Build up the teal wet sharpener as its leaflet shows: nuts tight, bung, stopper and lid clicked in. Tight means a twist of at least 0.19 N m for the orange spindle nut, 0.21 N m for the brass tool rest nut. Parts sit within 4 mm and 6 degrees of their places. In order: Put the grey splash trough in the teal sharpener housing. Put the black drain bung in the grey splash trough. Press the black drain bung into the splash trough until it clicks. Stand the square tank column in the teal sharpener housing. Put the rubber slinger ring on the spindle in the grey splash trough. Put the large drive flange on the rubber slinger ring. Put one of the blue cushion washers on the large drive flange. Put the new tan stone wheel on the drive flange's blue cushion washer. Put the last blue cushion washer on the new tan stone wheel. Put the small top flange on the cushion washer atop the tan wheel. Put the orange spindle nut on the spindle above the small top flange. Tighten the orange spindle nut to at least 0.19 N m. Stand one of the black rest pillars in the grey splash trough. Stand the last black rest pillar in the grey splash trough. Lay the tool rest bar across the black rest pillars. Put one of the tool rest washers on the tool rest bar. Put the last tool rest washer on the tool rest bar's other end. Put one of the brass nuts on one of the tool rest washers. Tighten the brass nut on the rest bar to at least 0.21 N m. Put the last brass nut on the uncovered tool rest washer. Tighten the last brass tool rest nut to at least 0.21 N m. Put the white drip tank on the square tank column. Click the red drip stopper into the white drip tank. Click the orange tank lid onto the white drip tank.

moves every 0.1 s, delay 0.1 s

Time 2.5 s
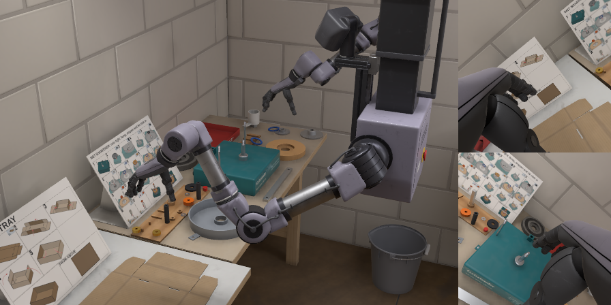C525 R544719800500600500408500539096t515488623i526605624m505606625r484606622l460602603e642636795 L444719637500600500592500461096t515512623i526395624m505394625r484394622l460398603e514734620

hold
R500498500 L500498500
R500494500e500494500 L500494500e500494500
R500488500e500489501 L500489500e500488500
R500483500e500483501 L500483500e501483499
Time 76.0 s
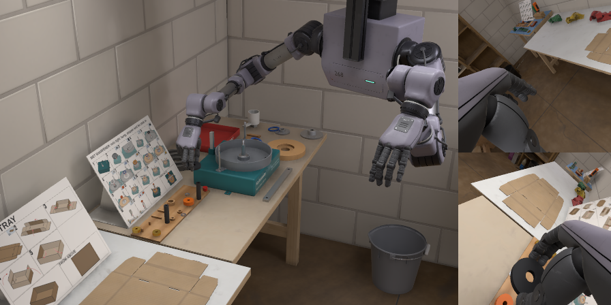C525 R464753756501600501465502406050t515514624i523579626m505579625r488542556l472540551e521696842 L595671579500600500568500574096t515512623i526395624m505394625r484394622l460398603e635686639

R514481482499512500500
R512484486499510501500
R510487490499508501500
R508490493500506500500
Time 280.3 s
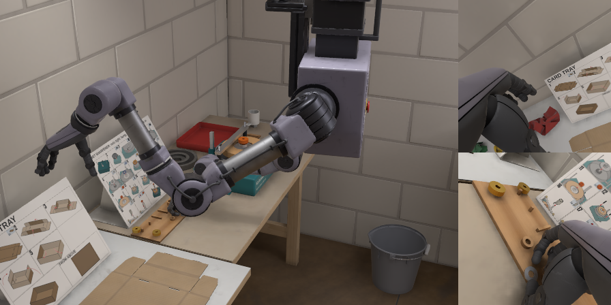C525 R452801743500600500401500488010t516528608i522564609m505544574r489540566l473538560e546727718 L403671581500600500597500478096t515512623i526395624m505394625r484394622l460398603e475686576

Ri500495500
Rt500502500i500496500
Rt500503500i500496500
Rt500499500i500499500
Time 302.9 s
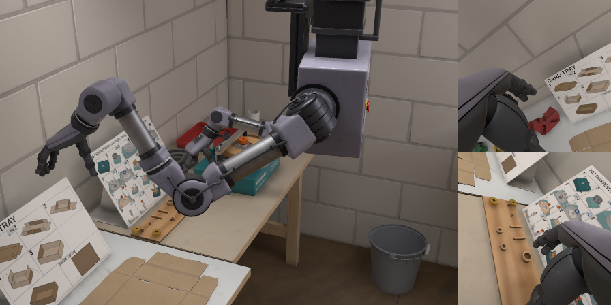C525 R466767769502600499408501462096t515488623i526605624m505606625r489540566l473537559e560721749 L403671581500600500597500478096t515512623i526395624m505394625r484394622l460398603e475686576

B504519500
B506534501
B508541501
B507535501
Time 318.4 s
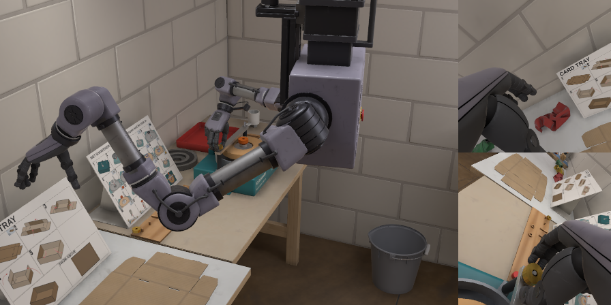C525 R486756799498600501461500408033t515523624i523571625m505570625r489540566l473538559e542693760 L396671565500600500598500478096t515512623i526395624m505394625r484394622l460398603e469686560

R499498497499480498500
R501499497
hold
hold
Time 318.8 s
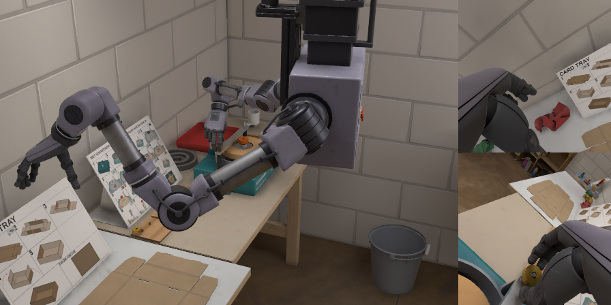C525 R486756798500600500477500403033t515523624i523571625m505570625r489540566l473538559e532690759 L396671565500600500598500478096t515512623i526395624m505394625r484394622l460398603e469686560

Rt500502500i500499500m500498500
Rt500504500i500497500m500495500
Rt500504500
Rt500499500i500497501m500495500
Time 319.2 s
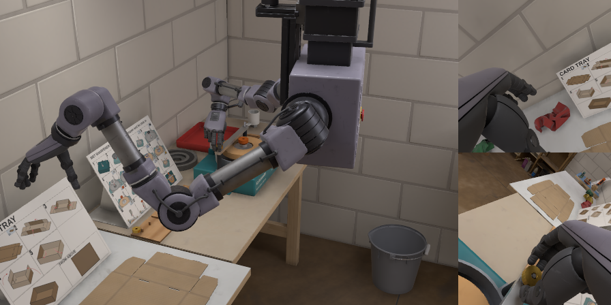C525 R486755798500600500477500403028t515525624i522569625m505567625r489540566l473538559e532690758 L396671565500600500598500478096t515512623i526395624m505394625r484394622l460398603e469686560

Ri500497501
Ri500496500m500499500
Rt500505499i500499499m500498499
Rt501516496i500495498m500494497r500500498l500500498
Rt501519496i500494498m500492497r500500497
Ri499493498m500492497l500500497
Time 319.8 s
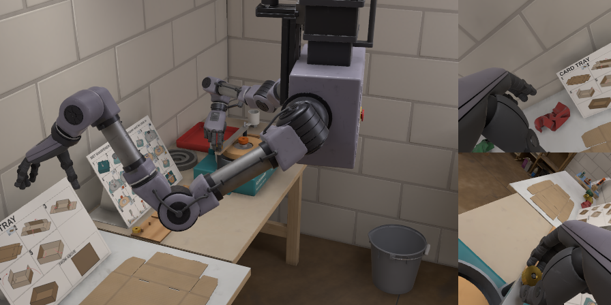C525 R486756798500600500477500403023t515526624i522565625m505564625r489540565l473538558e532690758 L396671565500600500598500478096t515512623i526395624m505394625r484394622l460398603e469686560

R500500500500506500500t502520494i499492498m500490496r500500497
R500500500500522500500t503523492i499491497m500488495r500500497l500500498
R500500500500535500500l500500498
R500500499500544501500i499490497r500500497l500500498
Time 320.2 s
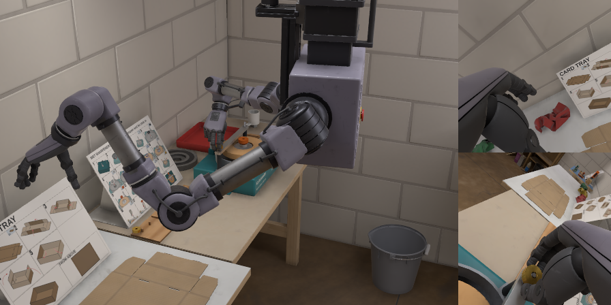C525 R486756798501600501451501413022t515528624i522565624m505564625r489540561l473538555e546695761 L396671565500600500598500478096t515512623i526395624m505394625r484394622l460398603e469685560

R500500499500550501500t503524492i499489497m500487495l500501498
R500500499500552501500t503526490i499487496m500486494r500501497l500501498
R499500499499549501500l500501498
R499500499500547502500t503524492i499489497m500487495r500501498l500501498
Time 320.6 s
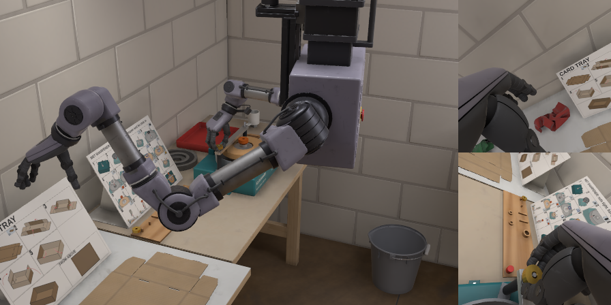C525 R486756798502600501409502459021t515528624i522564625m505564625r488541558l473539553e574693765 L396671565500600500598500478096t515512623i526395624m505394625r484394622l460398603e469685560

R499500499500546502500t503523493r500501498
R498500499500544501500t503522493i499490497m500488495r500501499l500501499
R498500499500545501500t503520494i499491497m500489495r500501499
R498500499501549501500t503518495i499492498m500490496
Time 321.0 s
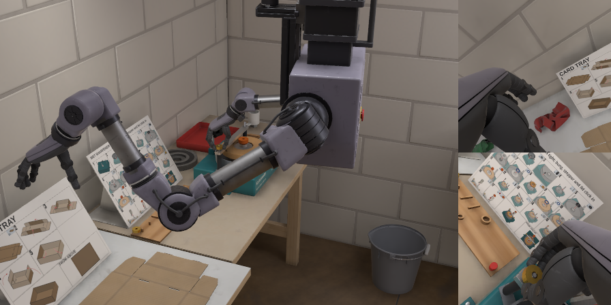C525 R485756797501600499403501523022t514528624i522564625m505564625r488542556l472540551e583696761 L396671565500600500598500478096t515512623i526395624m505394625r484394622l460398603e469686560

R498500500501552501500t503517495i499493498
R498500500501554500500m500490496
R498500501501556500500
R498500501501556500500t503518495
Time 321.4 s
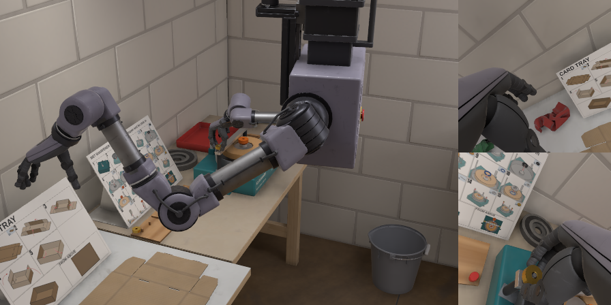C525 R485756798500600499446501584022t515527624i522565625m505564625r488543556l472540551e574713747 L396671565500600500598500478096t515512623i526395624m505394625r484394622l460398603e469686560

R499500501501555499500t503520494i499492498m500489496
R499500501500555499500
R499500501500555499500
R499500501500556498500
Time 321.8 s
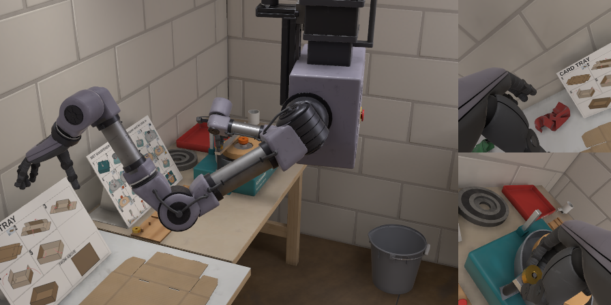C525 R485756798498600499522501597022t515527624i522564625m505564625r488543556l472540551e550719736 L396671565500600500598500478096t515512623i526395624m505394625r484394622l460398603e469686560

R499500500500557498500
R499500500500556499500
R500499500500544499500
R499499500500523498500
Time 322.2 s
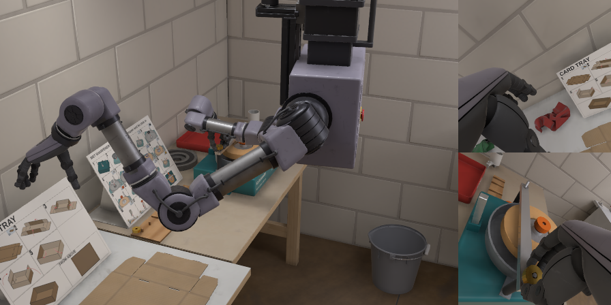C525 R485756798499600500586501552022t514527624i522564625m505564625r488543556l472540551e528710736 L396671565500600500598500478096t515512623i526395624m505394625r484394622l460398603e469686560

Rt503518494m500490496
hold
hold
R499500500500496500500t502509498i500496499m500495498
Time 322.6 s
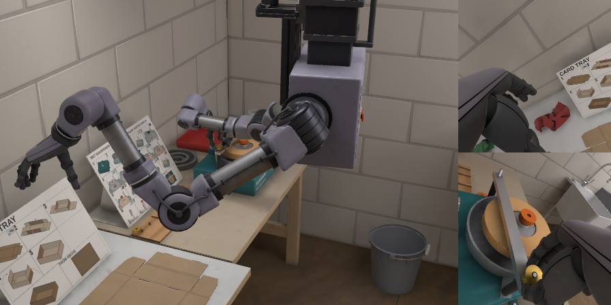C525 R485756798500600500591500542022t515528624i522564625m505564625r488543556l472540551e526708736 L396671565500600500598500478096t515512623i526395624m505394625r484394622l460398603e469686560

R499500500500489500500t500500501i500499500m500499500
R499500500500472501500t500499500i500501500m500501500
R498500500500456501500
R499500499500447500500t500499500i500501500
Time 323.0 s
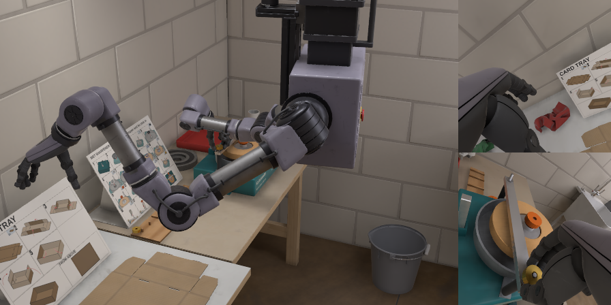C525 R485756798500600500575500566025t515526624i522566625m505567626r488543556l472540551e536715735 L396671565500600500598500478096t515512623i526395624m505394625r484394622l460398603e469685560

R499500499500446500500i500501500m500500499
R500500499500446500500t499496500i500504500m500503500
R500500499500445501500i500503500
R500500499500447501500t500498500m500503500r500500501
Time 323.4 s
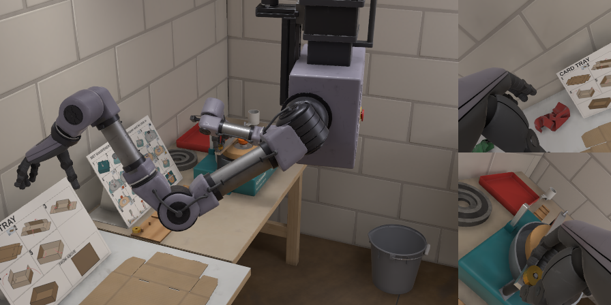C525 R485756798501600500505500600030t515524624i522569625m505568625r488543556l472540551e560719739 L396671565500600500598500478096t515512623i526395624m505394625r484394622l460398603e469685560

R500500499500447501500i500501500r500498505l500499504
R501500499499446501500r500499505l501498505
R501499500499446501500i500501500r500499505l501498506
R501499500499449501500r500499505l500499504
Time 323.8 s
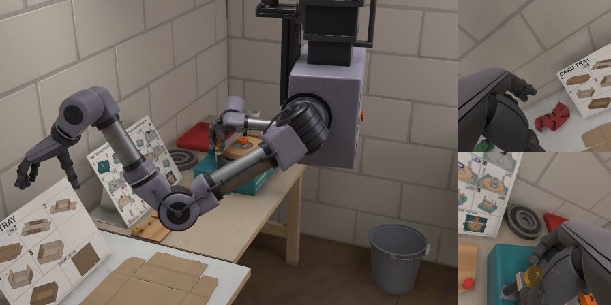C525 R485756797501600501433500574033t515523624i523570625m505571625r488541560l473538555e580706753 L396671565500600500598500478096t515512623i526395624m505394625r484394622l460398603e469685560

R501499500499450501500r500499505l500500503
R502500501499453501500l500500502
R501499502499456500500r500500502
R501499502499457500500
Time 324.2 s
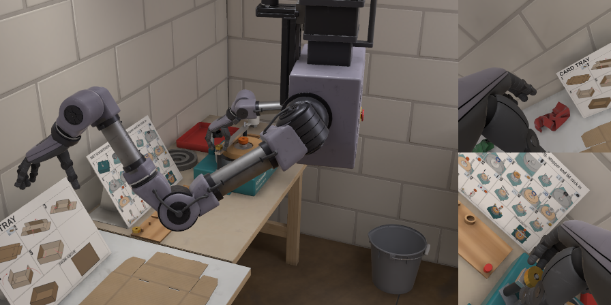C525 R485756797500600501401500512033t515523624i523571625m505571625r489540565l473538559e582693764 L396671565500600500598500478096t515512623i526395624m505394625r484394622l460398603e469685560

R501499502499455500500
R501499501499453500500
R500499500498450500500
R500499500498448499500
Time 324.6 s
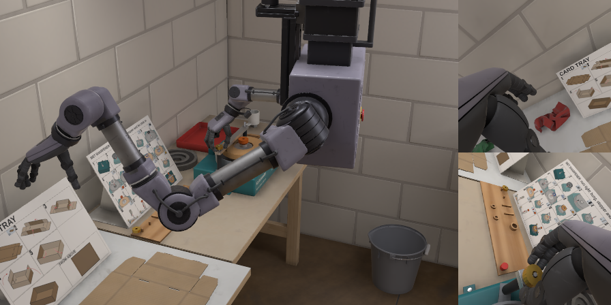C525 R486756798500600502415501447033t515523624i523571625m505571625r489540566l473538559e565695764 L396671565500600500598500478096t515512623i526395624m505394625r484394622l460398603e469686560

R500499500499449499500
R500499500499455499500
R501499498499466498500
R499498496499482498500
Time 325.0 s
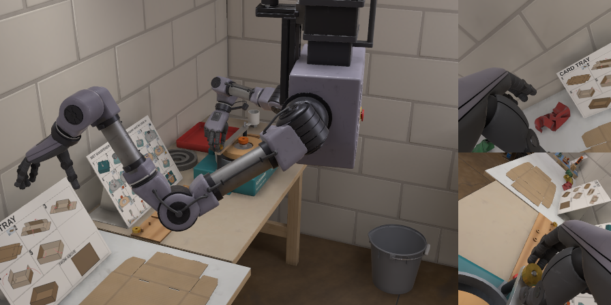C525 R486756798498600500468500405033t515523624i523571625m505571625r489540566l473538559e535691759 L396671565500600500598500478096t515512623i526395624m505394625r484394622l460398603e469686560

R501499497
hold
hold
Rt500503500i500497500m500497500
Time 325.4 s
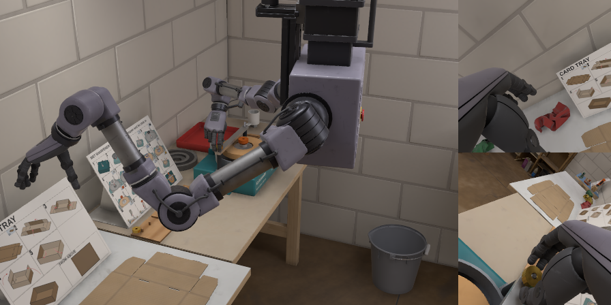C525 R486756798499600500477500403033t515523624i523571625m505571625r489540566l473538559e533690758 L396671565500600500598500478096t515512623i526395624m505394625r484394622l460398603e469686560

Rt500505500i500495500m500495500
Rm500495500
Rt500499500i500495500m500495500
Rt501508498i500497499m500497499r500500499
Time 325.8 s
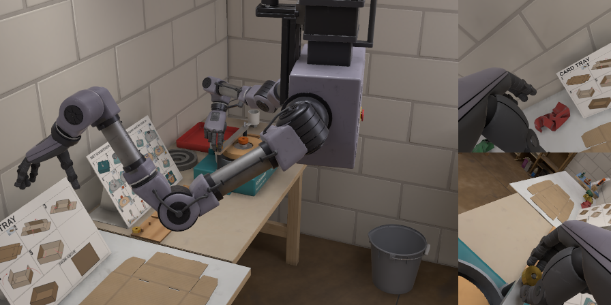C525 R486756798500600500477500403026t515525625i522566625m505566625r489540566l473538559e532690758 L396671565500600500598500478096t515512623i526395624m505394625r484394622l460398603e469686560

Rt502521493i499492497m500492496r500500497l500500498
Rt504533488i499487495m500488494
Rm500488494r500500497l500500497
R500500500500509500500t504533487i499485495m500486494r500500497
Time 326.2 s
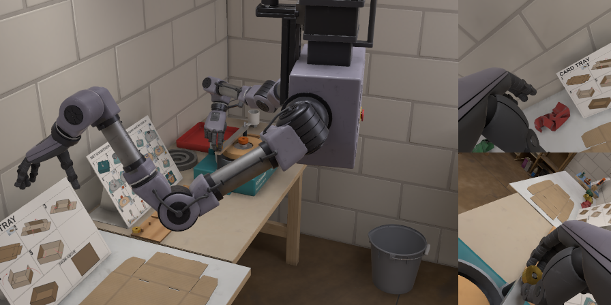C525 R486756798500600500476500403021t515528624i522564624m505564624r489540562l473538557e532690758 L396671565500600500598500478096t515512623i526395624m505394625r484394622l460398603e469686560

R500500500500526500500l500500498
R500500499500538500500t503529489i499487496m500487495r500500497l500500498
R500500499500547500500t503526491i499487496m500488495r500501497l500500498
R499500499500552501500t503523492i499489497m500489496l500501498
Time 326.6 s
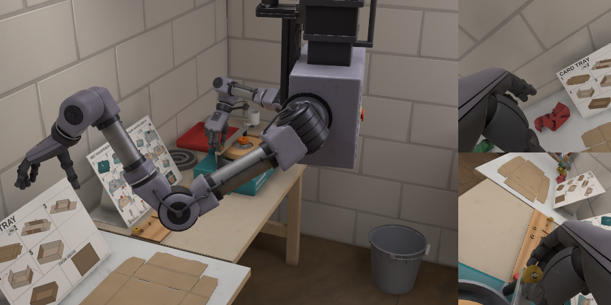C525 R486756798501600501433502426021t514528624i522564625m505565625r489541559l473538555e556696762 L396671565500600500598500478096t515512623i526395624m505394625r484394622l460398603e469685560

R499500499500551501500t503521493i499490497m500490496r500501497l500501498
R499500499500548502500t503520494i499491497m500491497r500501498l500501498
R499500500500546502500t504518495i499492498m500492497l500501498
R499500499500546501500r500501499
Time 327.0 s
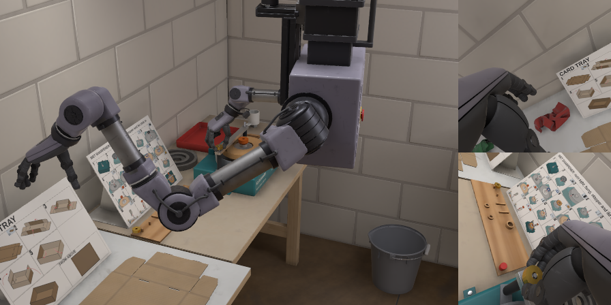C525 R485756797501600500401501488022t514528624i522564625m505565625r488542556l473539552e579692765 L396671565500600500598500478096t515512623i526395624m505394625r484394622l460398603e469685560

R499500499500545501500t504517495i499493498r500501499l500501499
R498501499500547501500t503517495l500501499
R498501500501549501500
R498500500501552501500t504520494i499491497m500490496
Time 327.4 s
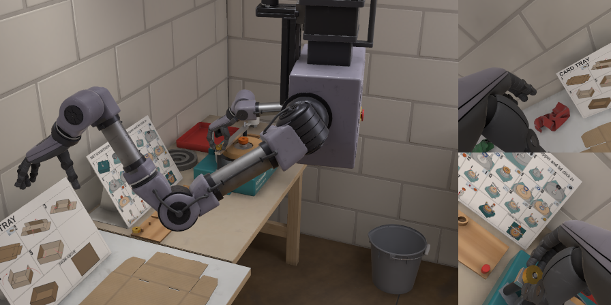C525 R485756797501600499415501553022t514528624i522564625m505565625r488543556l472540551e583701757 L396671565500600500598500478096t515512623i526395624m505394625r484394622l460398603e469686560

R499500501501555500500t504521494i499490497
R499500501501556500500
R499500501501555499500t504521493m500490496
R499500501501556499500
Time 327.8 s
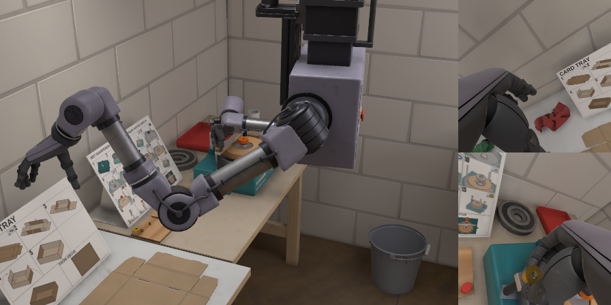C525 R485756798499600499479501598022t514528624i522564625m505565625r488543556l472540551e567717742 L396671565500600500598500478096t515512623i526395624m505394625r484394622l460398603e469686560

R499500501500556499500
R500500501500555499500
R500500501500556498500
R500500500500555498500
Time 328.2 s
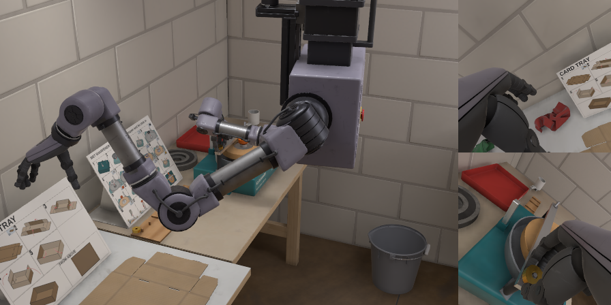C525 R485756798498600499556501583022t515528624i522564625m505565624r488543556l472540551e541717735 L396671565500600500598500478096t515512623i526395624m505394625r484394622l460398603e469686560

R500500500500555498500
R500499500500537499500
R500499499500516499500
hold
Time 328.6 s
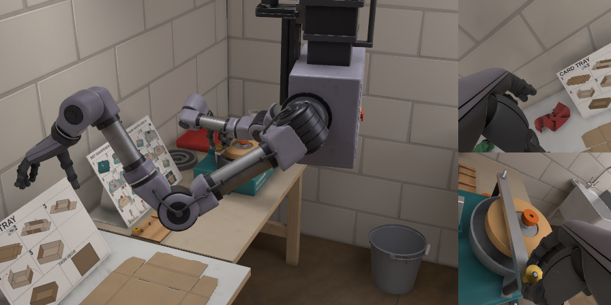C525 R485756798499600500591501542022t515528624i522564625m505565625r488543556l472540551e526709736 L396671565500600500598500478096t515512623i526395624m505394625r484394622l460398603e469686560

R500500500
hold
Rt502518495i499491497m500491497
R500500500500497500500t501508498i500496499m500496499
R500500500500492500500t500499500i500501500m500501500
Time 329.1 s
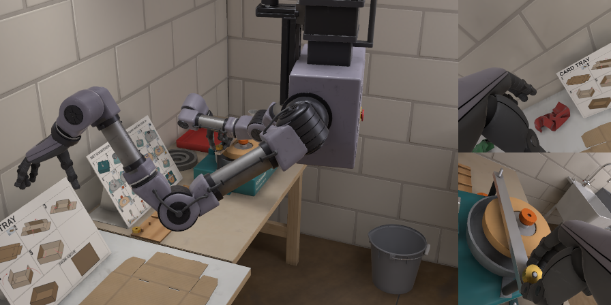C525 R485756798500600500591500542022t515528624i522565625m505565625r488543556l472540551e526709736 L396671565500600500598500478096t515512623i526395624m505394625r484394622l460398603e469685560

R500500500500476500500
R499500500500458500500i500501500m500501500
R500501499500449500500t500499500
R500500499500446500500t500498500i500502500m500502500
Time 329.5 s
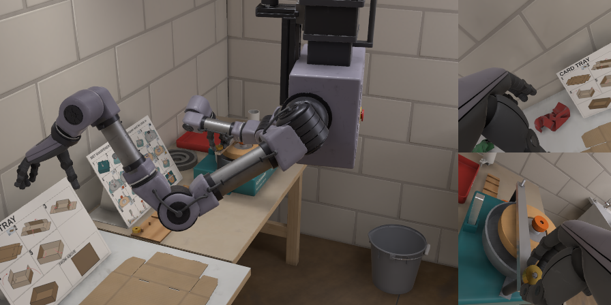C525 R485756798500600500564500577026t516526624i522567625m505567625r488543556l472540551e540717734 L396671565500600500598500478096t515512623i526395624m505394625r484394622l460398603e469685560

R499500499500446500500t500497500i500503500m500503500
R499500499500447501500
R500500499500446501500i500502500r500499502l500499502
R501500499500446501500r500498506l501498505
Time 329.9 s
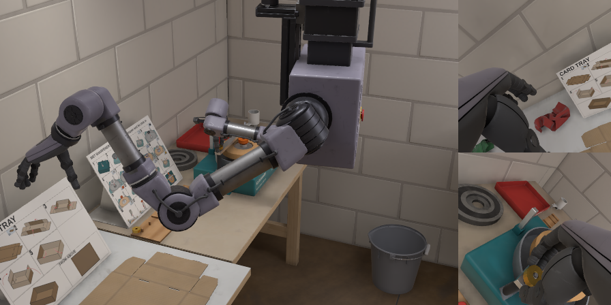C525 R485756798501600500491500600031t516523624i522569625m505570625r488543556l472540551e564718740 L396671565500600500598500478096t515512623i526395624m505394625r484394622l460398603e469685560

R500499499499445501500i500501500r500498508l501498506
R500499499499445501500r500498506l500498505
R501499500499448501500r500499505l500500504
R501499500499450501500l500500503
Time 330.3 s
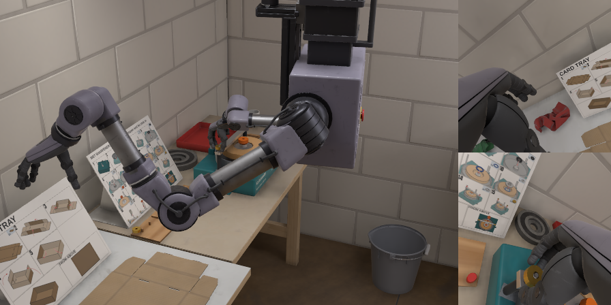C525 R485756797501600501422500563032t516523624i523570625m505570625r489540563l473537557e582703756 L396671565500600500598500478096t515512623i526395624m505394625r484394622l460398603e469685560

R501499501498452501500
R501499501498456501500
R501499502499457501500m500501500
R500499502499456500500
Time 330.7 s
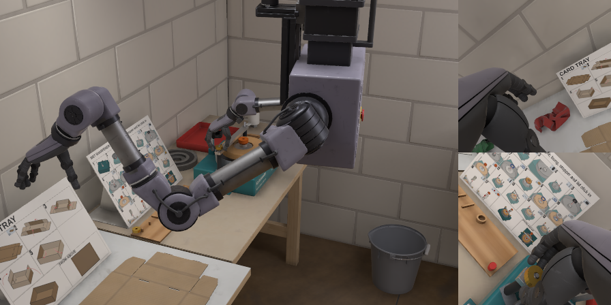C525 R486756797501600501400501498032t515523624i523570625m505570625r489540566l473538559e580692764 L396671565500600500598500478096t515512623i526395624m505394625r484394622l460398603e469685560

R500498501499454500500
R500498500499450500500
R500499501499448500500
R499499500499450500500
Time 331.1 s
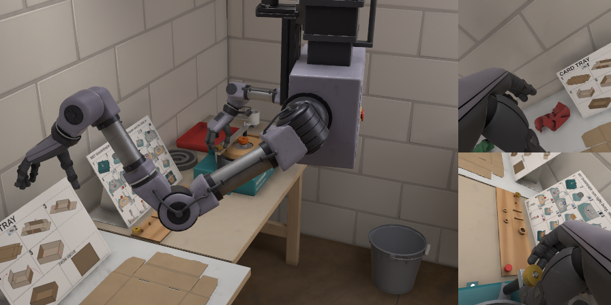C525 R486756798499600502431501427033t515523624i523570625m505571625r489540566l473538559e558696763 L396671565500600500598500478096t515512623i526395624m505394625r484394622l460398603e469686560

R499499499499454499500
R500499498499462498500
R499498497499479498500
hold
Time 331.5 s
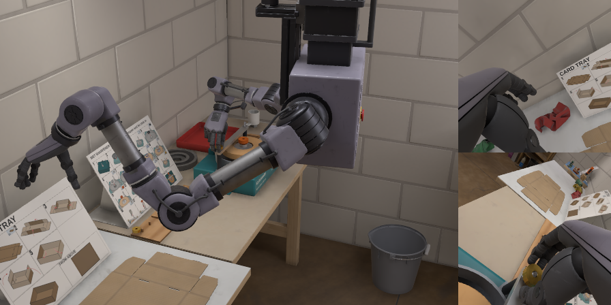C525 R486756798498600500475500403033t515523624i523570625m505571625r489540566l473538559e533690759 L396671565500600500598500478096t515512623i526395624m505394625r484394622l460398603e469686560

hold
hold
hold
Rm500499500
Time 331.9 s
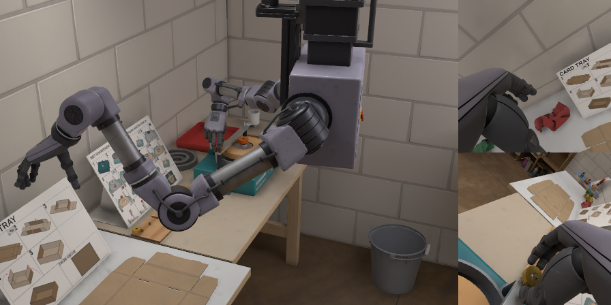C525 R486756797500600500477500403033t515523624i523570625m505571625r489540566l473538559e532690758 L396671565500600500598500478096t515512623i526395624m505394625r484394622l460398603e469686560

Rt500504500i500496500m500496500
Rm500495500
Rt499501500i500496500m500495500
Rt500498500i500496500m500495500
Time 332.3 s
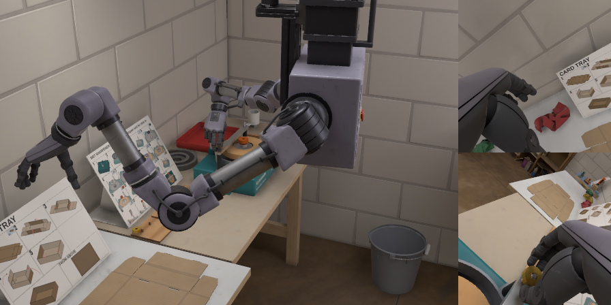C525 R486756798500600500477500403027t515524624i522567625m505567625r489540566l473538559e532690758 L396671565500600500598500478096t515512623i526395624m505394625r484394622l460398603e469686560

Rt500507498i500497499m500498499
Rt502521494i499492497m500493496r500501498l500500498
Rt503534488i499486495m500487494r500500497
R500500500500501500500t504536486i499485494m500485493l500500497
R500500500500514500500i499484495r500500497
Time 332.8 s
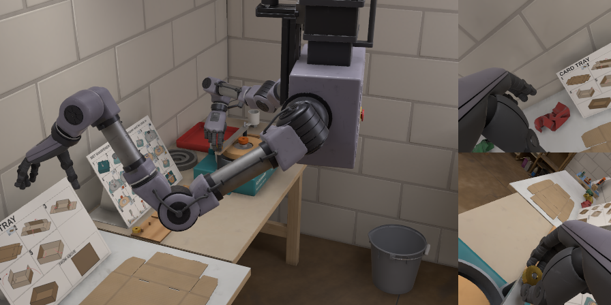C525 R486756798500600500477500403022t514527624i522564624m505564624r489540563l473538558e532690758 L396671565500600500598500478096t515512623i526395624m505394625r484394622l460398603e469686560

R499500500500532500500m500484493r500500497l500500498
R500500499500543501500t504532488m500485494l500500498
R499500499500550501500t504528490i499485495m500487495r500500497l500500498
R499500499500552501500t503524492i499488496m500489496l500500498
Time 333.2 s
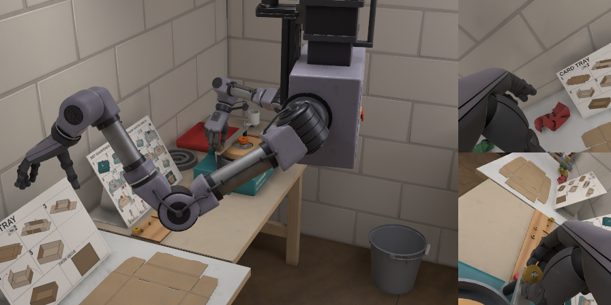C525 R486756798501600501435501424021t514528624i522564625m505564624r489540560l473538555e559696763 L396671565500600500598500478096t515512623i526395624m505394625r484394622l460398603e469685560

R499500499499551501500t503522493i499490497m500491497r500501497l500501498
R499500499499548502500t503520494l500501498
R499501499500545502500t503518495i499491498m500491497r500501498l500501498
R499500499501544501500t503517495i499492498m500492497r500501499
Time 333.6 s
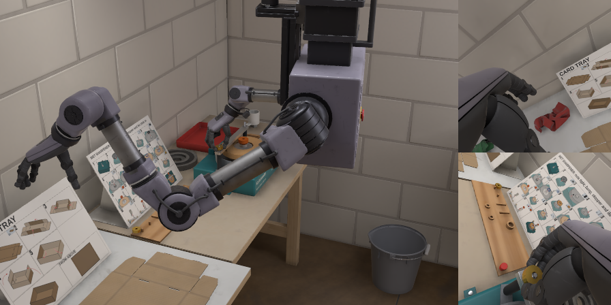C525 R485756797501600500401501487022t514527624i522564625m505565625r488541557l473539553e580692764 L396671565500600500598500478096t515512623i526395624m505394625r484394622l460398603e469685560

R498500499500545501500r500501499l500501499
R498501499500548501500t503516496m500492497r500502499l500501499
R498500500501550501500t503517495
R498500501501553500500t503518495m500491496l500501499
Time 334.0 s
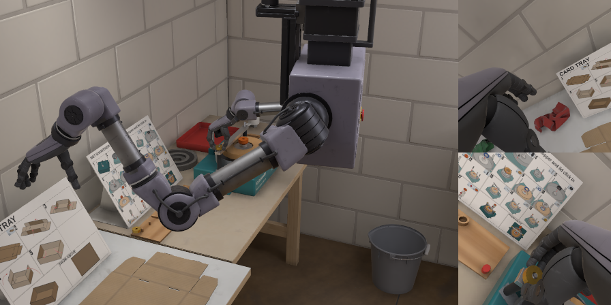C525 R485756797500600499414501552022t514527624i522564625m505565625r488543556l472540551e582703756 L396671565500600500598500478096t515512623i526395624m505394625r484394622l460398603e469686560

R499501501501554500500
R499500501501555500500t503519494i499491497
R499500501501555499500t504520494m500491497
R499500501501556498500i499490497
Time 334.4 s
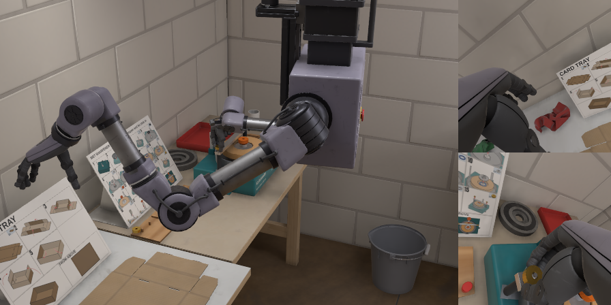C525 R485756798499600499487501599022t515527624i522564625m505565624r488543556l472540550e564718741 L396671565500600500598500478096t515512623i526395624m505394625r484394622l460398603e469686560

R499500501500556498500t504522493m500490496
R499500500500557499500t503522493
R500500500500556499500
R500500500500556499500
